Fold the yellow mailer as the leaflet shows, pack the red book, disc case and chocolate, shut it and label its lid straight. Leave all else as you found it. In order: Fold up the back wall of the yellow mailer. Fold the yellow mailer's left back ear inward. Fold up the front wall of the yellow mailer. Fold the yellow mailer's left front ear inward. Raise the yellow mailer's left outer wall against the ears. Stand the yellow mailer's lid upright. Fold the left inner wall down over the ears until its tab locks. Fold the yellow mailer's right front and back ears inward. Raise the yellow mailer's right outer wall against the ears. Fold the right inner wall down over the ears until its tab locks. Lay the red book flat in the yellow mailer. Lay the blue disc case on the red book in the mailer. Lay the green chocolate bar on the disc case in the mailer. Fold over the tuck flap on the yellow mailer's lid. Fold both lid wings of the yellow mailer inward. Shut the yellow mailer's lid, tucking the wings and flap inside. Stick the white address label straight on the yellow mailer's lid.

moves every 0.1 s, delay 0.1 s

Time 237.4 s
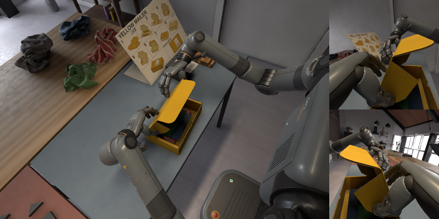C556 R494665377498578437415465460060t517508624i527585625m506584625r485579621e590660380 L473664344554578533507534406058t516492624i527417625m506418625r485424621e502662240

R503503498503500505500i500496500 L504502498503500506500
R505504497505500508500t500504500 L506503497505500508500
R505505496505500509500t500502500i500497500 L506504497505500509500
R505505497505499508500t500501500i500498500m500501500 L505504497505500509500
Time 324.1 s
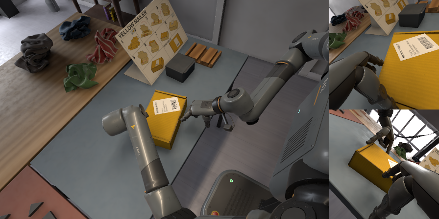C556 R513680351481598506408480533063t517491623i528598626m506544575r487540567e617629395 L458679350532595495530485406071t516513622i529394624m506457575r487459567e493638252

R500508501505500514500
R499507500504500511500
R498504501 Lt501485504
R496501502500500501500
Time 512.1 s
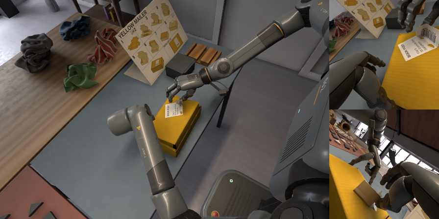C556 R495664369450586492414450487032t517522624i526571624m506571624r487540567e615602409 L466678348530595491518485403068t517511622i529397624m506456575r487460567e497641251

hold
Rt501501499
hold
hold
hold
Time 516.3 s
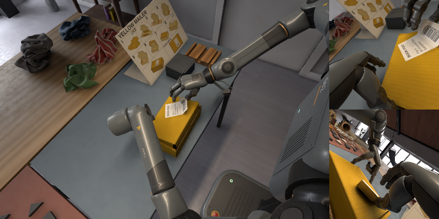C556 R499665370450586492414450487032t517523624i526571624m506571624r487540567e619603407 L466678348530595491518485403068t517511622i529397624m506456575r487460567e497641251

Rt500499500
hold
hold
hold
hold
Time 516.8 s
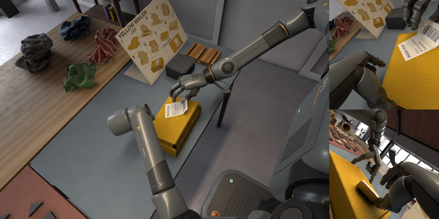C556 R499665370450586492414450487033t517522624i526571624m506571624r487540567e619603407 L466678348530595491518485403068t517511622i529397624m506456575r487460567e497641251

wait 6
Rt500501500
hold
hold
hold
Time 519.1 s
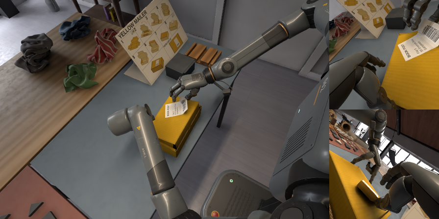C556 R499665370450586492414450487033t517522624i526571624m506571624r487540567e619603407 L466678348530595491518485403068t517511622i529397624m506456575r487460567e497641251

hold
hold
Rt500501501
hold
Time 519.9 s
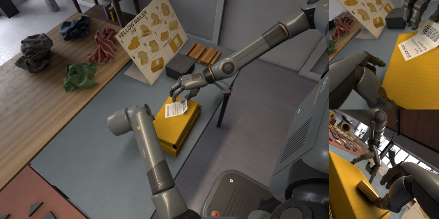C556 R499665370449585492415448488032t517523624i526571624m506571624r487540567e620604407 L466678348531595491518485403068t517511622i529397624m506456575r487460567e497641251

R503500501499503509500
R501501501
R500501501
R499500501500500500500
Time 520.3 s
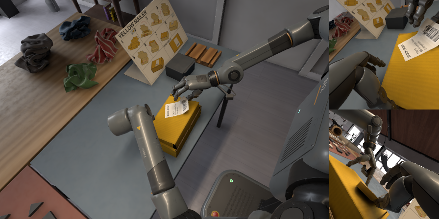C556 R500665370439579493421439492032t517523624i526571624m506571624r487540567e626611403 L466678348530595491518485403068t517511622i529397624m506456575r487460567e497641251

Rt500499500
R500500500
hold
R500501500t500501500i500496500m500495500
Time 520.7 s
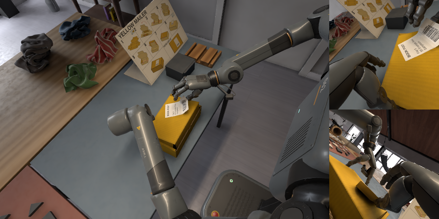C556 R500665370439579494421439492032t517522624i526571624m506571624r487540567e626611403 L466678348530595491518485403068t517511622i529397624m506456575r487460567e497641251

R501502501t500501500
R502502501i500496500m500495500
R502502501i500496500m500495500
R502503500i500496500m500495500
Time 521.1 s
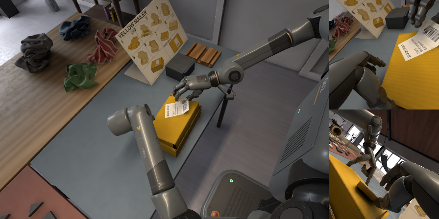C556 R500665371439579494421439492028t517523624i525567624m506567624r487540567e626611403 L466678348530595491518485403068t517511622i529397624m506456575r487460567e497641251

R502503500i500496500m500495500
R503502501i500496500m500495500
R503502501i500496500m500495500
R502502500i500496500m500495500
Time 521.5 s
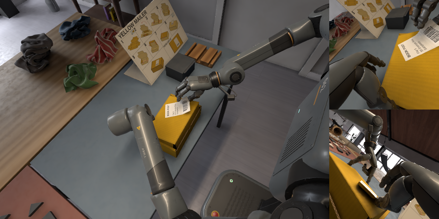C556 R502666371439579494421439492022t517523624i525563624m506561625r487540567e626610403 L466678348530595491518485403068t517511622i529397624m506456575r487460567e497641251

R502503500i500495500m500495500
R502502501i500495500m500495500
Ri500495500m500495500
R500501500i500495500
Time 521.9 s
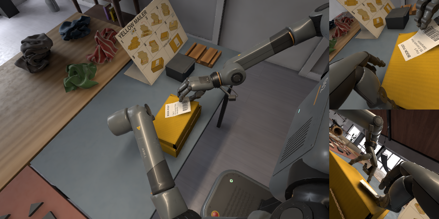C556 R503667371439579494421439492014t517525623i524557625m506555625r487540567e627609403 L466678348530595491518485403068t517511622i529397624m506456575r487460567e497641251

Rt500502500i500498500m500499500 Lt499496501
Rt500509499i500498499m500497498r500500499
Rt501516496i500495497m500494496r500500497
Rt502519495i499493497m500491495
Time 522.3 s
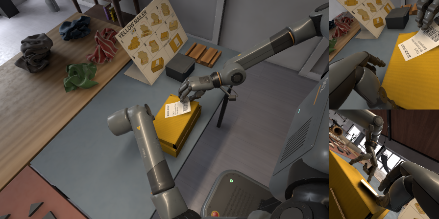C556 R503667371439579493421439492009t517527623i524553624m506552625r487540567e627609403 L466678348530595491518485403068t517511622i529397624m506456575r487460567e497641251

Rt503512496i500496498m500493496r500500497
Rt503509497i500496498m500494496r500500497
Rm500494497r500500497
Rt503511497i499493498m500492497r500500497
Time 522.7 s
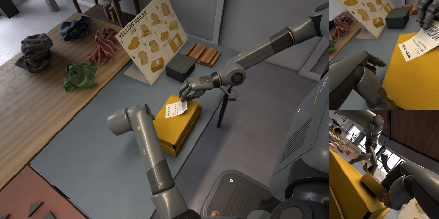C556 R503667371439579494421439492000t516536621i524550622m506548622r487540563e627609403 L466678348530595491518485403069t517512622i529397624m506456575r487460567e497641251

Rr500500497 Lt499496500
Rt503512497i499492498 Lt500496500
Rt503514496i499492497m500492497r500501498 Lt500496501
Ri499492497r500501498
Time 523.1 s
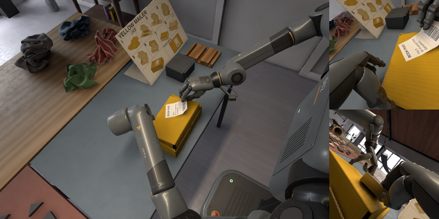C556 R503667371439579494421439492000t517535622i524549623m506547623r487540559e627609403 L466678348530595491518485403068t517511621i529397624m506456575r487460567e497641251

Rt503515495i499491497m500492496
Rt503516495m500492496r500501499
Rt502513496i499493497m500494497
Rt502511497i500494498m500495498r500501499
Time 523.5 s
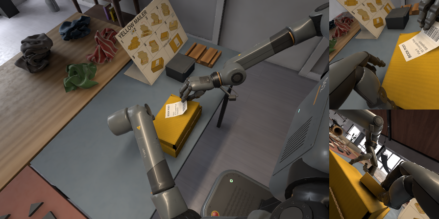C556 R503667371439579493421439492000t517535623i524547624m506546624r487541557e627609403 L466678348530595491518485403069t517512621i529397624m506456575r487460567e497641251

Rr500501499
hold
Rr500501500
hold
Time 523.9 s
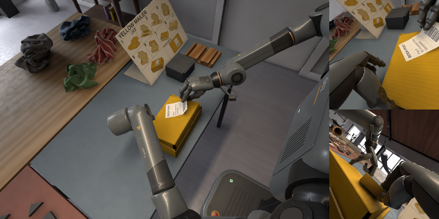C556 R503667371439579493421439492000t516534623i523547624m506546624r486542556e627609403 L466678348530595491518485403068t517511622i529397624m506456575r487460567e497641251

hold
hold
Lt500497500
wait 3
Lt500497501
hold
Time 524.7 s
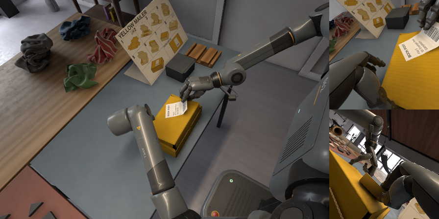C556 R503667371439579493421439492000t516534623i523546624m506546625r486543556e627609403 L466678348530595491518485403068t517511621i529397624m506456575r487460567e497641251

hold
hold
Lt501496501
hold
hold
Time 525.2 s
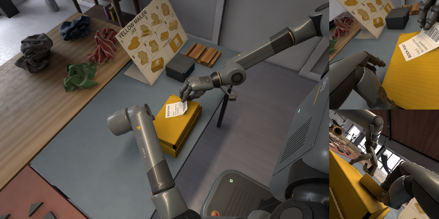C556 R503667371439579493421439492000t516534623i523546624m506546624r486543556e627609403 L466678348530595491518485403068t517511621i529397624m506456575r487460567e497641251

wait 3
Rt503512496i500494497m500496497
hold
hold
Lt500497500
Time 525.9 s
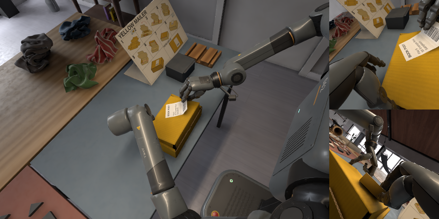C556 R503667371439579493421439492000t517534623i523547623m506546624r486543556e627609403 L466678348530595491518485403068t518511622i529397624m506456575r487460567e497641251

hold
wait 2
Rt503512497i499493497 Lt499497501
Rt503514495i499492496m500495497
Rt503514496m500495498
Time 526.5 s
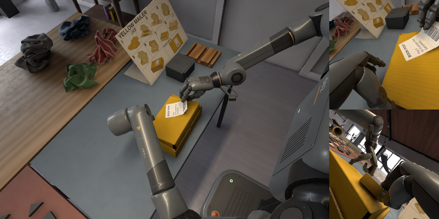C556 R503667371439579494421439492000t517534623i523547623m506546624r486543556e627609403 L466678348530595491518485403068t518511621i529397624m506456575r487460567e497641251

Rt503511497i499493497m500496498
hold
hold
hold
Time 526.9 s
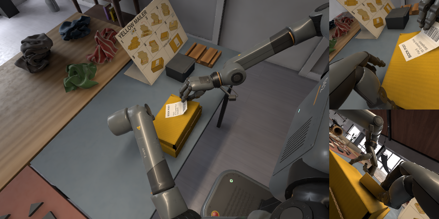C556 R503667371439579494421439492000t517534623i523547623m506547625r486543556e627609403 L466678348530595491518485403068t517511621i529397624m506456575r487460567e497641251

hold
hold
L499494500t500491503i500504501
L499485501t500492502i499510500
L501479501i499510500
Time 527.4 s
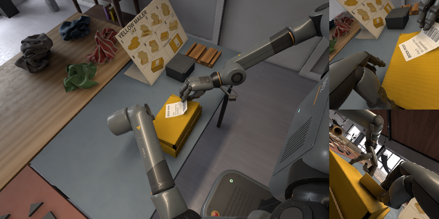C556 R503667371439579493421439492000t517534623i523547623m506547624r486543556e627609403 L466677348531595491518485403066t516510622i529398625m506456575r487460567e497641251

L504478500t500498500i499508499
L506479499i499508499
R500500500 L509480499t500501500i499512500
L511481499i499512500
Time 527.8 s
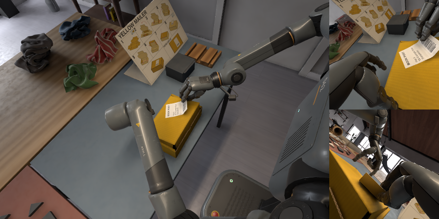C556 R503667371439579493421439492000t517534623i523547623m506547625r486543556e627609403 L467668348530595492518486403054t517504623i527411625m506456575r487460567e495640250

L512484499500499500500i499512500
L513488499500497501500i499512500
L513492500500496502500i499512500
L512496501499495502500i499512500
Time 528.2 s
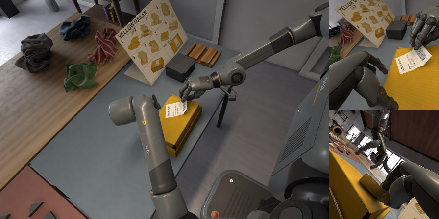C556 R503667371439579493421439492000t517534623i523547623m506547625r486543556e627609403 L472661348530595493520487403047t517504623i526426625m506456575r487460567e496641249

L513498501499494502500t500488501i499507498m500500499r500500499
L513499501499494502500t500497500i500502500m500501500r500501500
L513499501499495503500t500494500i500501500m500500501r500500501
Rm500497499 L514499501499495503500t500493499i500501501m500500501r500500501
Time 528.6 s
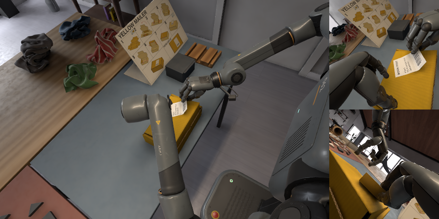C556 R503667371439579493421439492000t517534623i523547623m506547625r486543556e627609403 L478660348527596494529486405035t517498624i525437624m506456574r487460566e499643248

L514499501500494502500t500489500
L513499502500494502500t500488500
L513499501499494503500t500487500
L514499501499494503500t500487500
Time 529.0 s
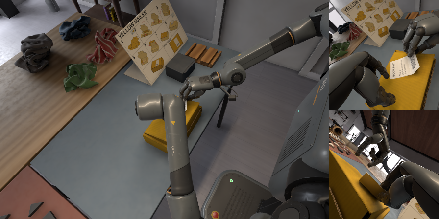C556 R503667371439579494421439492000t517534623i523547623m506547625r486543556e627609403 L484659349524597496538487408025t517489624i525438625m506456575r487460567e501645248

L513499501500494503500t500487500
L512500501500495502500t500491500i500501500
L510502500500496501500t501487497i499514495m500500498r500500498
L507505500500498501500t500499500i500499500m500500499r500500499
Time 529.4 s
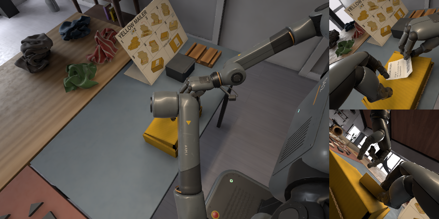C556 R503667371439579494421439492000t517534623i523547623m506547625r486543556e627609403 L489659349520598497546488412010t517474624i525438625m506456575r487460567e504647248

L504506499t500498500i500500499
L502506499t501491498i500505498m500500498r500500499
L501506499t500500501i500497501m500500501r500500501
L501507498t500496499i500501500m500500501r500499500
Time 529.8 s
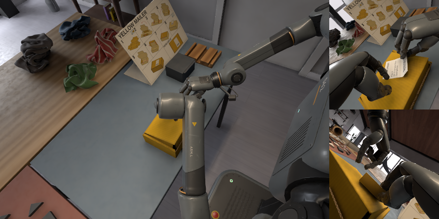C556 R503667371439579494421439492000t517534623i523547623m506547625r486543556e627609403 L491661349519598497548488413002t517468623i524443623m506456574r487460566e506648247

L502507498t499505501i500492502r500500501
L502506499
L502505499i500496501
L501503499
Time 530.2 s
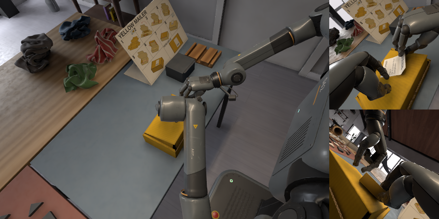C556 R503667371439579494421439492000t517534623i523547623m506547625r486543556e627609403 L492664349519598497548488413004t517468623i525439624m506456575r487460567e507648246

L500501500
hold
L500500500
hold
L501502499
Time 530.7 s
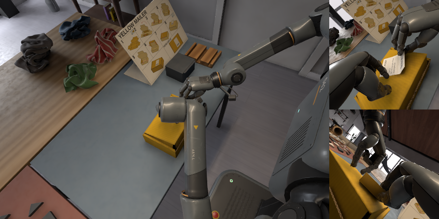C556 R503667371439579494421439492000t517534623i523547623m506547625r486543556e627609403 L492665349519598497548488413006t517469623i525438625m506456575r487460567e507648245

L501504499
L501504499
L501504499
R501502500 L502504499501500502500
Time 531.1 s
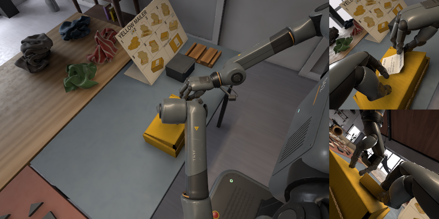C556 R503667371439579494421439492000t517534623i523547623m506547625r486543556e627609403 L493667348519598497548488413006t517469623i525438625m506456575r487460567e508649245

R501503499 L503505499502500503500
R501503499 L503504499502500504500
R501504499 L502505498502500504500
R501504499 L502505498502500504500
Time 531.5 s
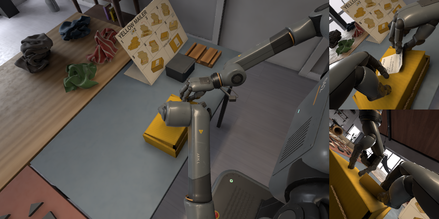C556 R503668371439579494421439492000t517534623i523547624m506547625r486543556e627609403 L493668348514599500548493413006t516469623i525438625m506456575r487460567e509649242

R501504499 L502505499503500504500
R501504499 L502505499503500504500t500501501
R501503499 L502505499503500504500
R501503500 L502505499502500504500
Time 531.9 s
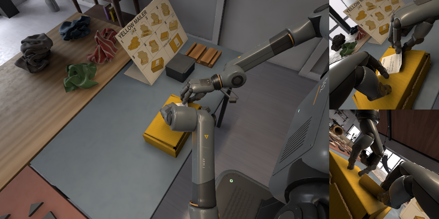C556 R504670370439579494421439492000t517534623i523547624m506547625r486543556e627610403 L494670348508600503549499413006t517469623i525438625m506456575r487460567e511650239

R501504500 L502505499502500504500
R501504499 L502505499503500504500t501501500
R501504499 L502505499503500504500
R501504500 L502505499502500504500
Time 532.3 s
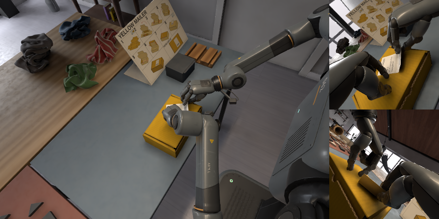C556 R504672370439579494421439492000t517534623i523547624m506547625r486543556e626610403 L494672347502600507549505413006t517469624i525438625m506456575r487460567e513651236

R500504500 L501505499502500504500
R500504500t502510497m500496498 L501505499503500504500
R501503500 L502505499503500503500
R501502500 L501505499502500503500
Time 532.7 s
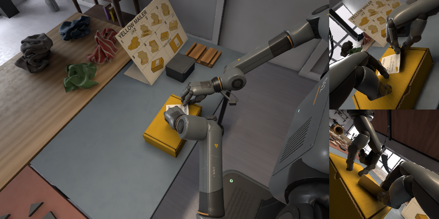C556 R504673370439579493421439492000t517534623i523547624m506547625r486543556e626611403 L495674347496599511548511413006t517469624i525438625m506456575r487460567e515651233

R500502500 L500506500
L500505500t500502500
L500505500500500500500t499501500
hold
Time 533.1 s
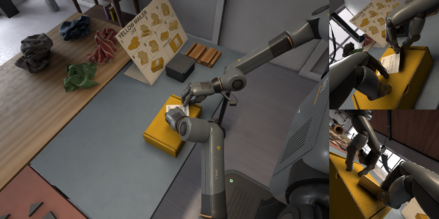C556 R504674370439579494421439492000t517534623i523547624m506546625r486543556e626611403 L495675347493599512548514413006t517469623i525438625m506456575r487460567e517651232

L499506500t500502501
Lt500502501
hold
hold
hold
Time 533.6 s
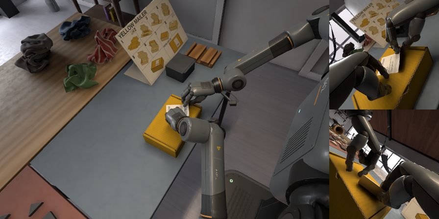C556 R505674370439579494421439492000t517534623i523547624m506546625r486543556e626611403 L495675347494599512548514413006t517469623i525438625m506456575r487460567e517651232

hold
R499501501
hold
hold
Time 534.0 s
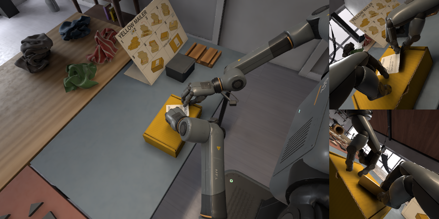C556 R504674370439579494421439492000t517534623i523547624m506546625r486543556e626611403 L495675347494599512548514413005t517469623i525438625m506456575r487460567e517651232

R497499500500501498500t501512496i499491496
R496497500500501495500t501514496m500495497
R495496499500501494500t501515496i499490496e505511493
R495496499500501495500t502515495e502508495 Lt499503501
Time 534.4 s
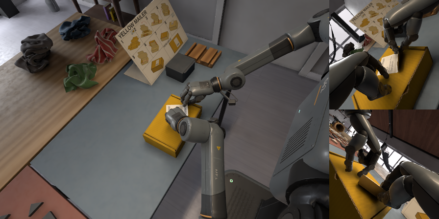C556 R504673370443582495418443493000t517534623i523547624m506547625r486543556e627613401 L495675347494599512548514413005t517469623i525438625m506456575r487460567e517651232

R495497499500501496500t503518494i499488495m500493496e495499502
R495498499500501496500t503520492i499488494m500491495
R495498499500501496500t504523491i499487494m500490494 Lt500503501
R495499500501501496500
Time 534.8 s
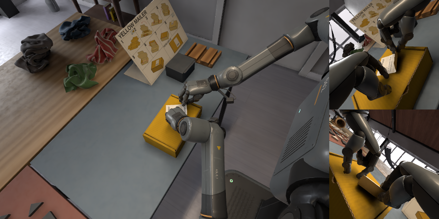C556 R502672369449586495415448494000t516535623i523546623m506547625r486543556e625613402 L495675347493599512548514413006t516469624i525438625m506456575r487460567e517651232

R495498501501501496500t503515495i499490495m500494496
R496498501500501497500i499491496m500494497
hold
R499500500500500499500
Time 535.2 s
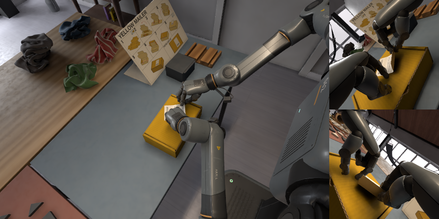C556 R501671369453588497412453495000t517535623i523546624m506547625r486543556e620607406 L495675347494599512548514413006t517469624i525438625m506456575r487460567e517651232

R499500501
hold
hold
R498500500500500499500
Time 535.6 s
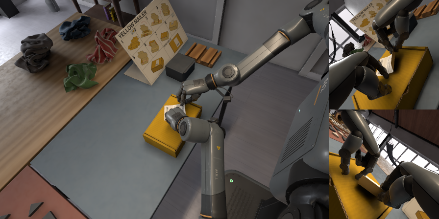C556 R501671369453588497412453495000t517535623i523546623m506547625r486543556e619607406 L495675347494599512548514413006t517469624i525438625m506456575r487460567e517651232

R497499500500500498500 Lt500504500
R496498501500501498500
R496498501500501498500
R496497500500501497500
